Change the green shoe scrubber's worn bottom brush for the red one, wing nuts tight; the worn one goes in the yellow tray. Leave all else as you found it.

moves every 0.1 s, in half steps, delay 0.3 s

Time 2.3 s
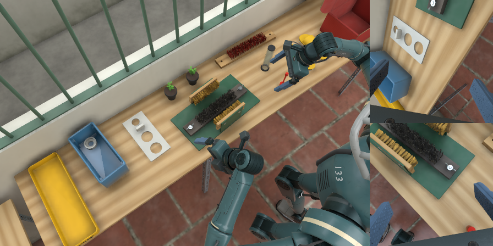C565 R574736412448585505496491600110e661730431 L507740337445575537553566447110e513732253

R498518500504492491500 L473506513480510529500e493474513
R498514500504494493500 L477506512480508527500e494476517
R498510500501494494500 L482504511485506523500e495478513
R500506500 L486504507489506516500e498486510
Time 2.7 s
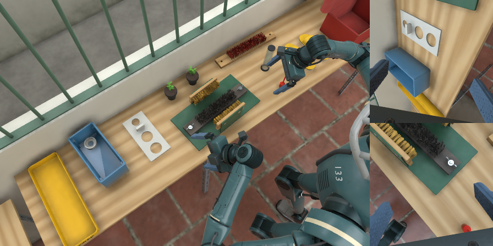C565 R573740412455589505488488599110e658731431 L501742340432567531535566434110e511726256

L491502502494504507500
R500502500
hold
hold
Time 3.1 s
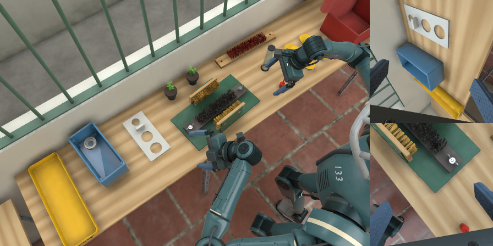C565 R573742412457590505485488598110e657732431 L498743342424559527522563425110e510722259

hold
R500494498 L500496500
R500480500e498482500 L500482500e500480502
R500462500e498464500 L500462500e500462502
R500450500502500500500e498452502 L500448500e500452502
R500452500e496456501 L500452500e500456502
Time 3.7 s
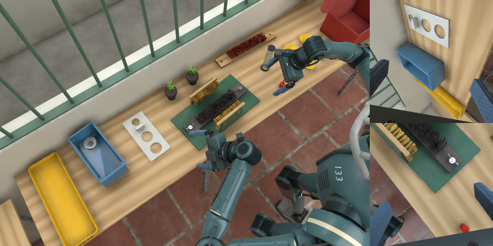C565 R573742412457590505485488598110e657732431 L498743342424559528522563425110e510722258

R500456500e498460500 L500458500e500460502
R500464500e502460498 L500464500e500460502
R500476500e506466499 L500474500e500466500
Re504482499
